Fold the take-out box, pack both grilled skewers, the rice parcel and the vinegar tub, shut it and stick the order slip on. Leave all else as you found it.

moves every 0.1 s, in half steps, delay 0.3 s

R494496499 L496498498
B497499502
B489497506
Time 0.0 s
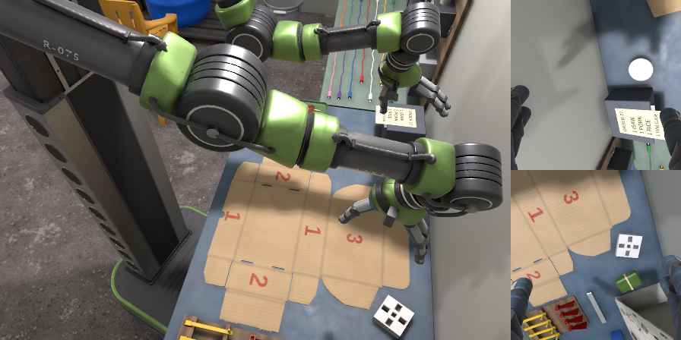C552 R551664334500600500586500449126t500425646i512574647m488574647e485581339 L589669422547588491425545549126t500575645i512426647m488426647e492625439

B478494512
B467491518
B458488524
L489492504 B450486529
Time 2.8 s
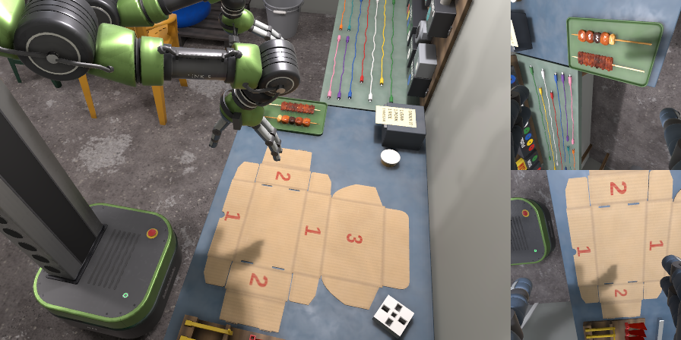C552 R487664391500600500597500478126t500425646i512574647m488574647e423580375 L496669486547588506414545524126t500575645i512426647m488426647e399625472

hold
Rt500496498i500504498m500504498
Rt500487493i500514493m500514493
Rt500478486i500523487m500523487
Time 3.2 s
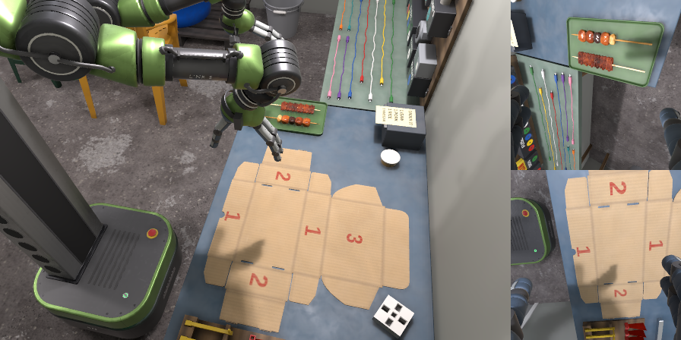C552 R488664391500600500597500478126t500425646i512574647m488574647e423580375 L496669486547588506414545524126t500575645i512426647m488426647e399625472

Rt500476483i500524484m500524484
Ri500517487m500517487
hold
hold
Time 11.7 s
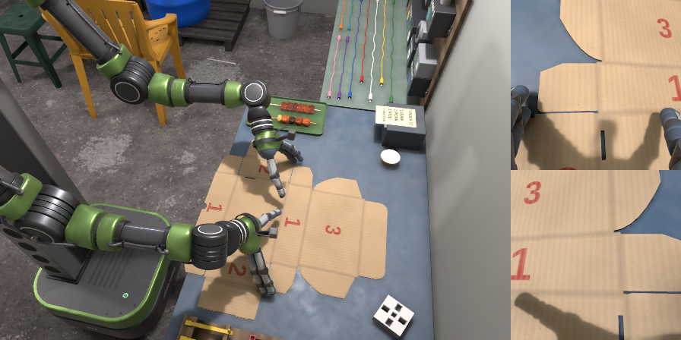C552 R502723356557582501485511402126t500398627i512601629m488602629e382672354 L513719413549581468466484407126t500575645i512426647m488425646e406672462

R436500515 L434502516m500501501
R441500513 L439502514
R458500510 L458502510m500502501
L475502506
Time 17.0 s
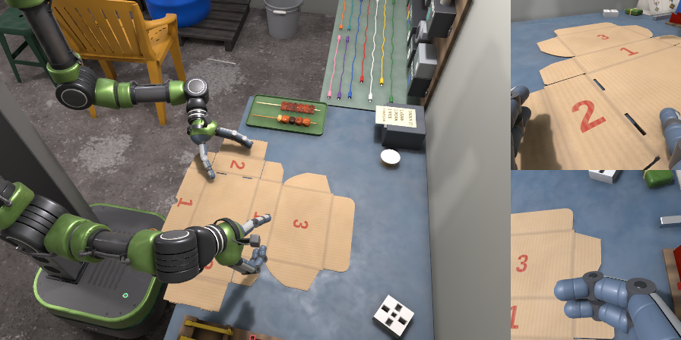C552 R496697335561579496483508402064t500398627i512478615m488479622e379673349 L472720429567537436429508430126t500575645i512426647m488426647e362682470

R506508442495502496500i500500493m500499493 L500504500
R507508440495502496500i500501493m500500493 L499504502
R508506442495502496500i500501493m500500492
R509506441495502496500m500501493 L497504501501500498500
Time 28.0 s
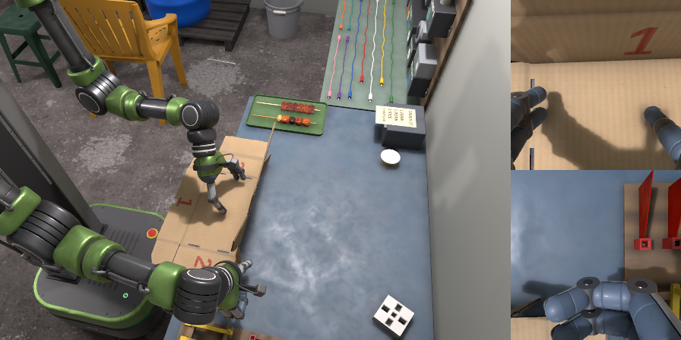C552 R482718319522597491480496402064t500398627i512479598m488478597e388667342 L474721399537592490465504406099t500559646i512442647m488443647e382680461

R419514545505498489500
R436530565515494487500 L497532503509500500500t500502501
R463544582524492486500 Lt500503501
R489550589528490486500
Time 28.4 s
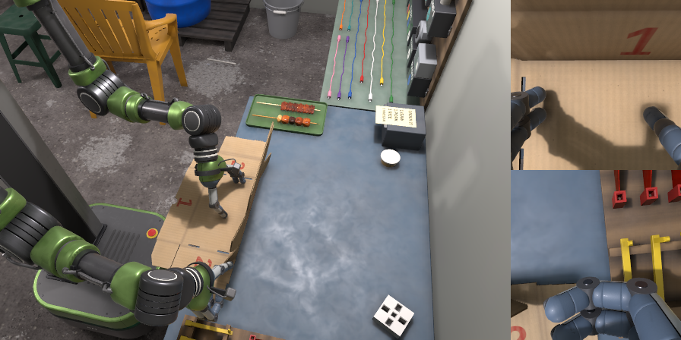C552 R468716319525596490475497403064t500398627i512479598m488478597e376673345 L474722397536593491467504406098t500557645i512442647m488442646e385679459

R518550587525490487500 Lt500504501m500501501
R543544581521492487500
R562534563513494490500 Lt500505500
R571522543 L498534505
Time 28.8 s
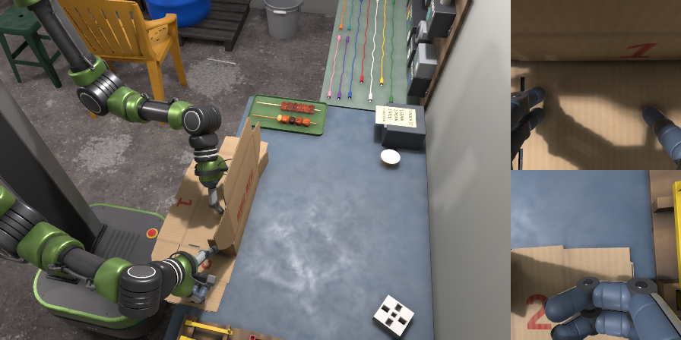C552 R462723333533594504479511403064t500398627i512479598m488478597e364678351 L474722397536593491467504406098t500557645i512442647m488441646e385679459

R557512523 Lt500506500
Lt500506500
R489498495 Lt500506500
R454490480499500502500 L497534503
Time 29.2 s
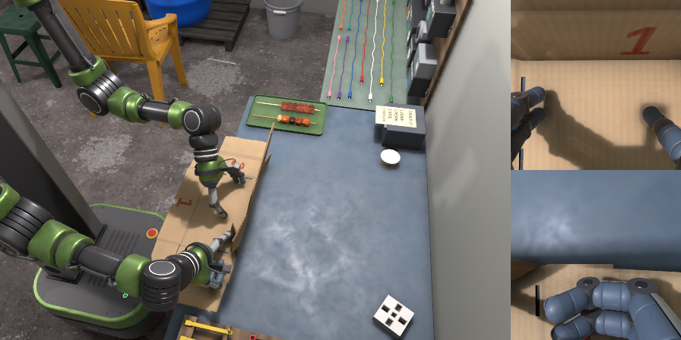C552 R472728343537592512483519403064t500398627i512479598m488478597e367678351 L474722397536593491467504406098t500557646i512442647m488442647e385679459

R435478455496502505500 Lt500506500
R433464435488506508500
R433456429481510509500 Lt500507499
R429458438480512506500
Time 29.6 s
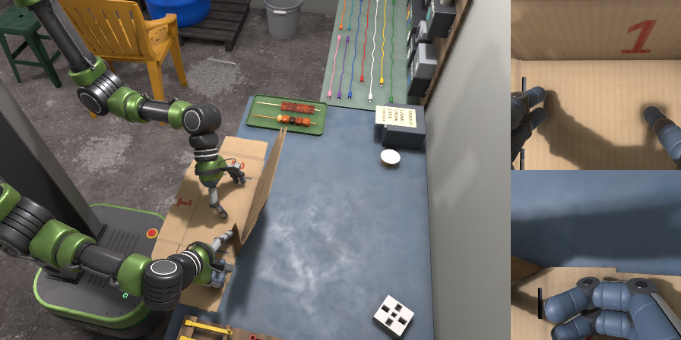C552 R470727342537592512483519403064t500398627i512479598m488478597e368677351 L474722397536593491467504406098t500558646i512442647m488443647e385679459

R413470479487512499500
R397486529500512489500
R387498577513512482500 Lt500508499
R387504605521512479500
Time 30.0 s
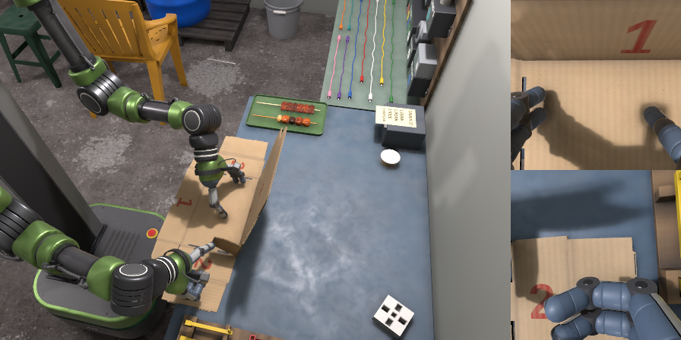C552 R458720331534594501478509403064t500398627i512479598m488478597e360679352 L474722397536593491467504406098t500558646i512442647m488443647e385679459

R390518618522512479500 Lm500499500
R393536621523510482500
R395552617521510483500
R397562614520510485500 Lt500508499
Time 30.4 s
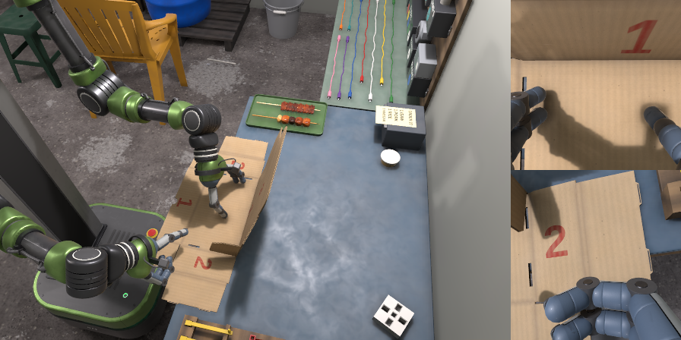C552 R439720344544590504472518406064t500398627i512479598m488478597e338682364 L474722398536593491467504406099t500558645i512442647m488443647e385679459

R418578595516508488500 Lm500498500
R450594572513506490500
R493594541
R526582516 Lt500508499
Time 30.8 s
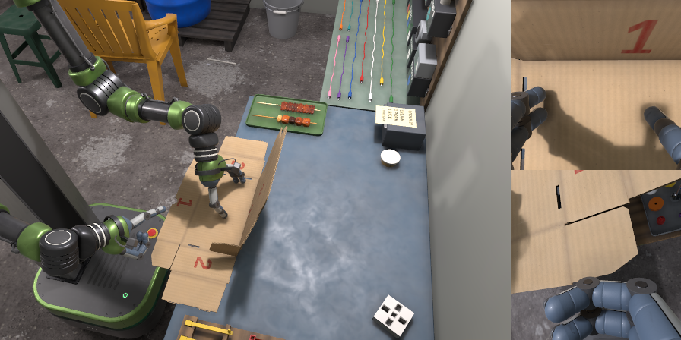C552 R421728364553584512469532410064t500398627i512479598m488478597e312676376 L474722398536593491467504406099t500559645i512442647m488443647e385679459

R549552498 Lm500497500
R560522489 Lt500509499
R549504489
hold
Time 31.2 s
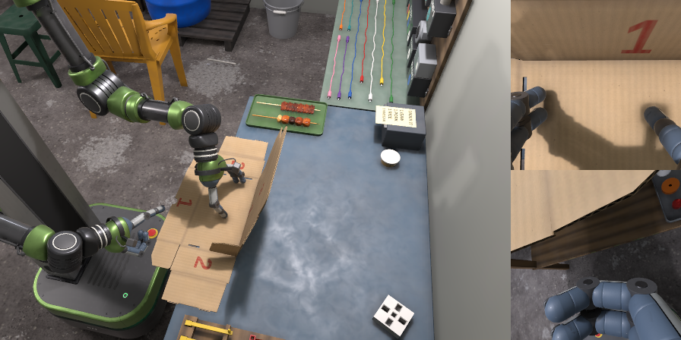C552 R420742371556582514468537413064t500398627i512479598m488478597e305674375 L474722398536593491467504406099t500559645i512442647m488443647e385679459

hold
Lm500496500
hold
hold
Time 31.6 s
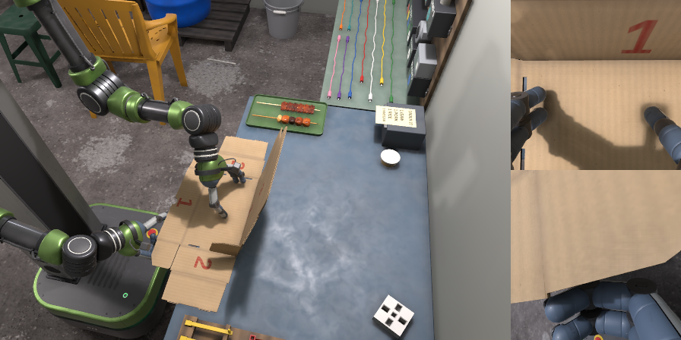C552 R427743370556582514469537413064t500398627i512479598m488478597e312677371 L474722398536593491467504406099t500559645i512442647m488443647e385679459

hold
Lt500510499
R506504496
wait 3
R501498498 Lm500497500
R500472496497500503500
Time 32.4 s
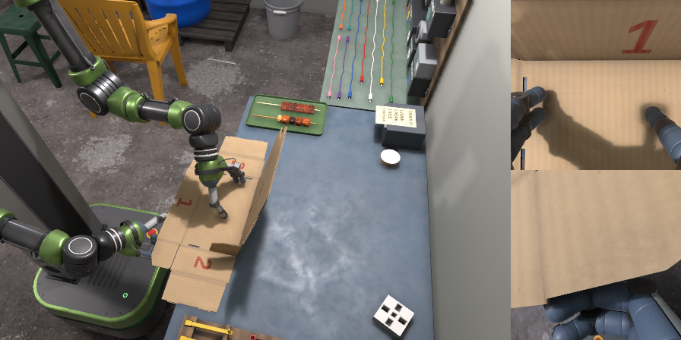C552 R427744370556582514469537413064t500398627i512479598m488478597e313677371 L474722398536593491467504406100t500559646i512442647m488442647e385679459

R500444496491500505500
R508420493485500509500
R520410489484500511500 Lt500509498
R538408484484500511500
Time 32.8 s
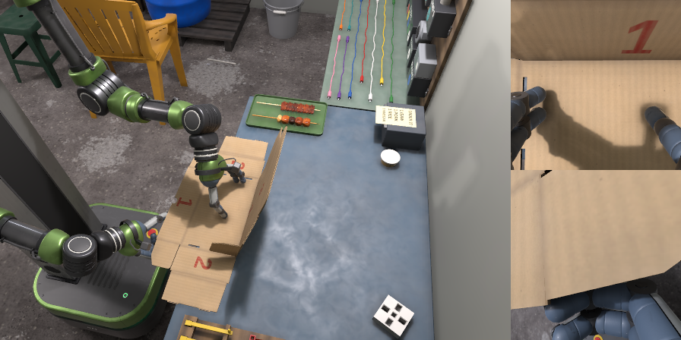C552 R427741369555582513468536412064t500398627i512479598m488478597e313677371 L474722398536593491467504406100t500559646i512442647m488441647e385679459

R555414481484500512500
R570428476481500513500
R582444473481500513500 Lm500498500
R594466472480500515500
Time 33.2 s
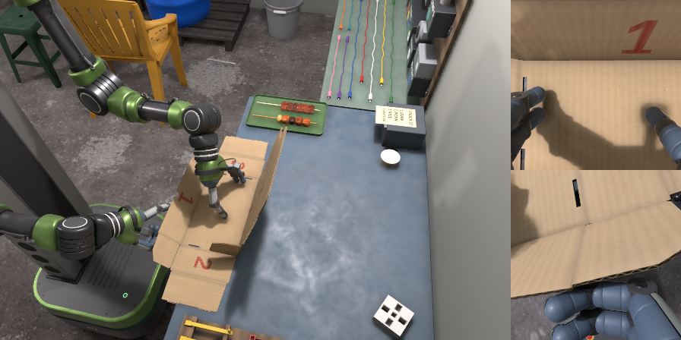C552 R430727368551586505467524409062t500400629i512479598m488478597e312677370 L474722398536593491467504406100t500560645i512442647m488441647e385679459

R596492471478502514500
R586520475475508511500 Lt500508499
R567540482474512504500
R542538488480512500500
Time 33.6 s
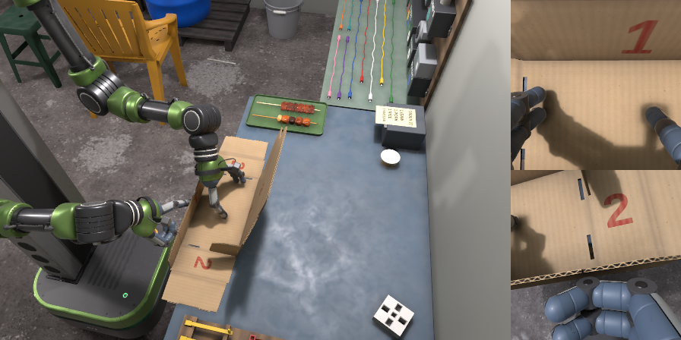C552 R442719363543590494468510406063t500399628i512479598m488478597e326681365 L474722398536593491467504406101t500560645i512442647m488441647e385679459

hold
R520528494 Lt500507499m500501500
R520526494489512506500 Lm500502500
R518524495 Lt500506499m500503500
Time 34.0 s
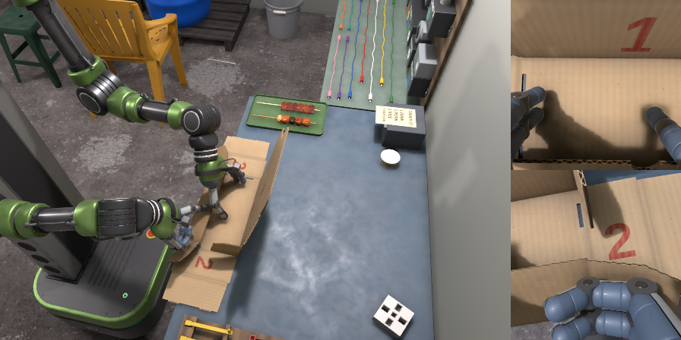C552 R451721361543589486467501406066t500395625i512479598m488478597e337682363 L474722397537593491468504405102t500560645i512442647m488439647e385679459

hold
Lm500504501
hold
Lt500505500m500505501
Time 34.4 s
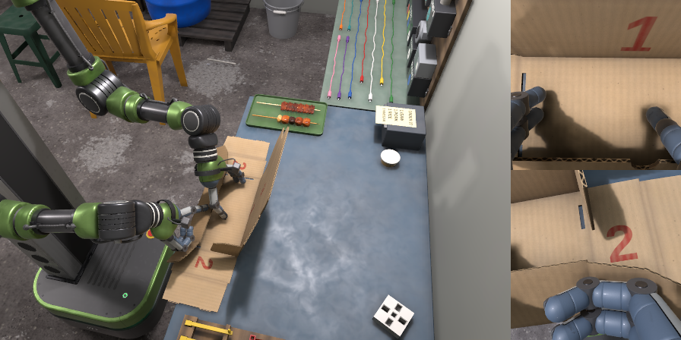C552 R451722361545589487469502405066t500395625i512479598m488478597e337682363 L474722397537593491468504405103t500561645i512442647m488439646e385679459

Lt500504500
Lm500506501
hold
Lt500503500m500506501
Lm500507501
hold
Lt500502500
Lm500507501
hold
Lt500501500
Lm500507502
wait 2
Lt500500501m500508501
hold
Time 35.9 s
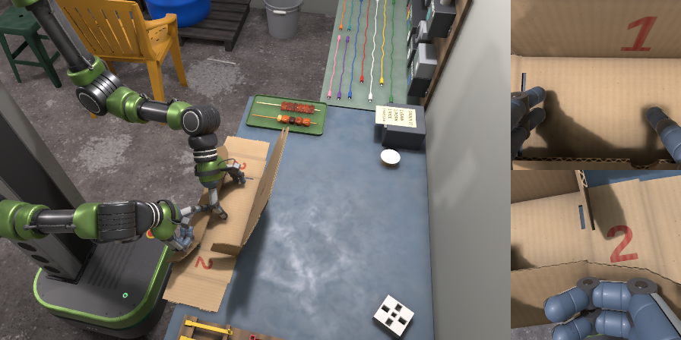C552 R451722361545589488469502405066t500396625i512479598m488478597e337682363 L474722397537593492468504405102t500560645i512442647m488441646e385679459

hold
Lt500500501
hold
hold
Lt500499501
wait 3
R510510498491514509500 Lm500506501
R496488500504510511500
R473478506512508508500 Lt500499501
R445480515518508499500 Lt500498501
R425496521519506491500
